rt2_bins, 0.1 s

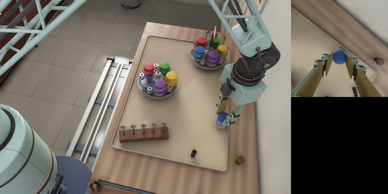R 349 -782 900, 0 0 -100, -87 -50 0, 44. Camera -180 -590 1684, 57 13 -81, 23 -97 0

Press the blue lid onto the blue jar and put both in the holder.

0 127 128 130 128 128 128 204
